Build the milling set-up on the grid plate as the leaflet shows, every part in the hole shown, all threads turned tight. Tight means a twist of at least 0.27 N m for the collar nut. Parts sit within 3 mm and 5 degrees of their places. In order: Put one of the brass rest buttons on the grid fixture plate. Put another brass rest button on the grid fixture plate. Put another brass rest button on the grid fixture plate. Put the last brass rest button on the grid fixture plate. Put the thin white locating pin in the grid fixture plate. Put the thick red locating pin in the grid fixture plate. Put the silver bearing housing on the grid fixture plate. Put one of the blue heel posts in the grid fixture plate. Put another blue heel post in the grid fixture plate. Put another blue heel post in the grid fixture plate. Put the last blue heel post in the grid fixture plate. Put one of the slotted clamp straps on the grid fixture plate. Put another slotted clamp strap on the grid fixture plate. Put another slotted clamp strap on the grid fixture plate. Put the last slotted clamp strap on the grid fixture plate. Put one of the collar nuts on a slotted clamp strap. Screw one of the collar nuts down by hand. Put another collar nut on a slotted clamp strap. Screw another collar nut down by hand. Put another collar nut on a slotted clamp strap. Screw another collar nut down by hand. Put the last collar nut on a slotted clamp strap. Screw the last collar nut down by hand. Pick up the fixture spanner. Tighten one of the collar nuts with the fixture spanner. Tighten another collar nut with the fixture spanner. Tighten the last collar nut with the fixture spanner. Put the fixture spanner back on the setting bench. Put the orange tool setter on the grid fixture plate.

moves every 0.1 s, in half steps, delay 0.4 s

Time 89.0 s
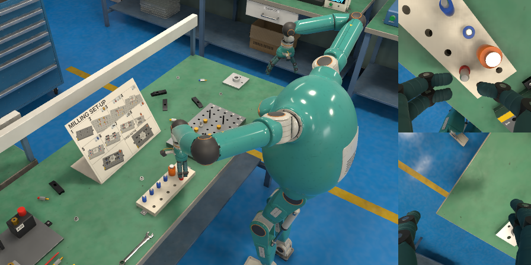C541 R607784687500600500400500495126t500425646i512574647m488574647e680712680 L478814539500600500484500599031t500525630i512477630m488476630e501722475

L500526500
L498510501
L500502500
hold
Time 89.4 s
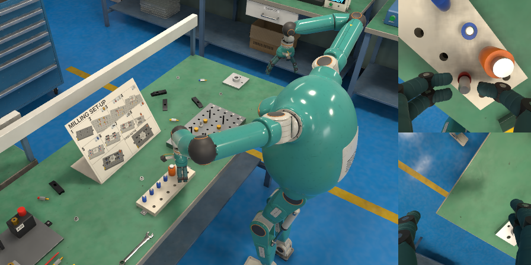C541 R607784687500600500400500495126t500425646i512574647m488574647e680712679 L478822539500600500485500599031t500525630i512477630m488476630e499724477

hold
L500502500
L500504500
L500506500
hold
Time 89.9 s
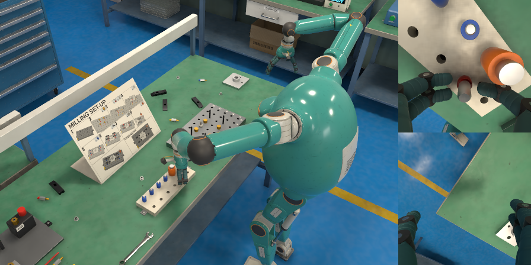C541 R607784687500600500400500495126t500425646i512574647m488574647e680712679 L478825539500600500485500599031t500525630i512477630m488476630e498726478

L500504500
L500504500
L500506500
L500506500
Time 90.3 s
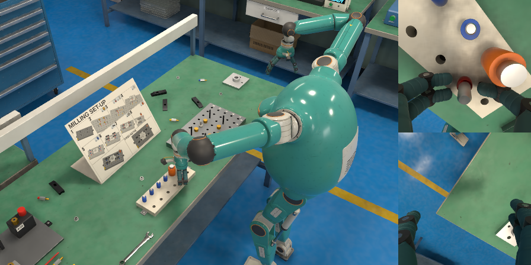C541 R607784687500600500400500495126t500425646i512574647m488574647e680712680 L478826539500600500485500599031t500525630i512477630m488476630e498726478

hold
L500504500
L499506498
L500500500
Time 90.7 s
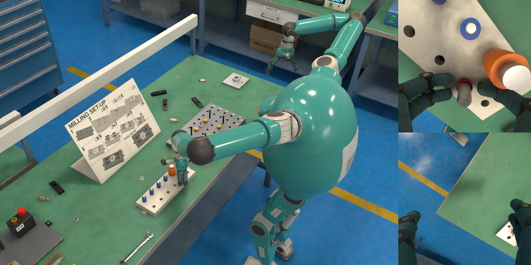C541 R607784687500600500400500495126t500425646i512574647m488574647e680712680 L478827539500600500485500599031t500525630i512477630m488476630e497727479

hold
L500500500
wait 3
Lt500496500i500505500m500505500
hold
Lt500496500i500505500m500505500
Lt500497500i500505500m500505500
Li500505500m500505500
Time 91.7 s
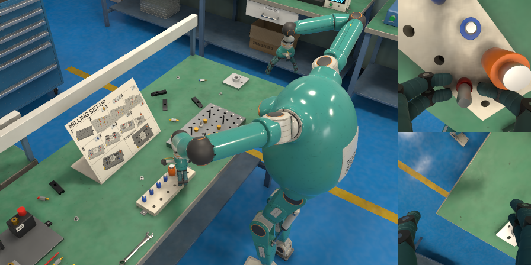C541 R607784687500600500400500495126t500425646i512574647m488574647e680712679 L478827539500600500485500599031t500525629i512477630m488477630e497727479

Lt500497500i500505500m500505500
Lt500497500i500505500m500505500
Lt500496500i500505500m500505500
Lt500501500i500499500m500505500
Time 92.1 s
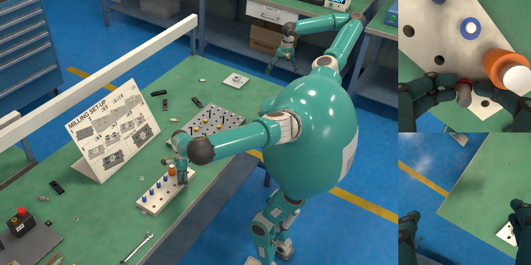C541 R607784687500600500400500495126t500425646i512574647m488574647e680712679 L478827539500600500485500599020t500520629i512483630m488483630e497727479

L499502498t500499499i500501499m500501499
Lt500497498i500503498m500502498
L500502500t500495497
L500502500t500497498i500502499m500501499
Lt500496499i500503499m500502499
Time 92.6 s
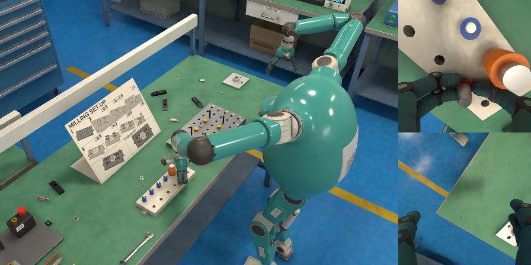C541 R607784687500600500400500495126t500425646i512574647m488574647e680712679 L478827539500600500485500599014t500518630i512487631m488488631e497727479

L500504500
hold
L500502500i500504499m500503499
hold
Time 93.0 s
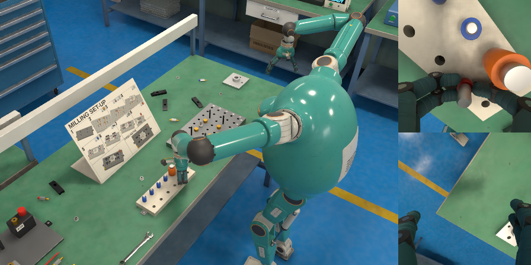C541 R607784687500600500400500495126t500425646i512574647m488574647e680712680 L478827538500600500485500599013t500518629i512487630m488488630e497727479

Lt500495498
Lm500504498
hold
hold
L500492500
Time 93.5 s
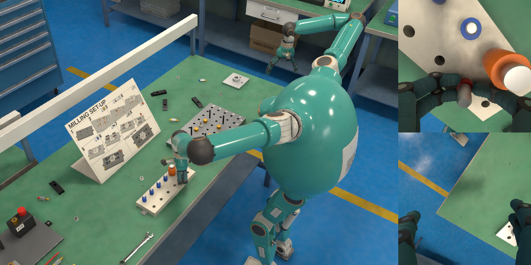C541 R607784687500600500400500495126t500425646i512574647m488574647e680712680 L478827538500600500485500599013t500517629i512487630m488488630e497727479

L500482500
L500476500
L502470499
L501454502t500496499i500505497
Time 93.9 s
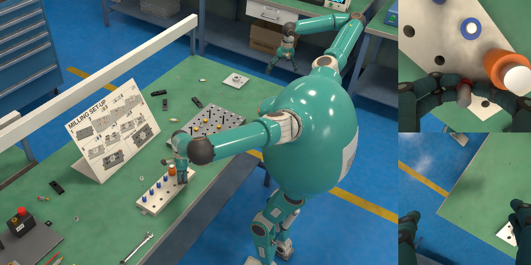C541 R607784687500600500400500495126t500425646i512574647m488574647e680712680 L478827538500600500485500599013t500517629i512487631m488488630e497727479

L502436506500502500500
L509426522500508500500
L518428547499516498500
L526450574499524498500
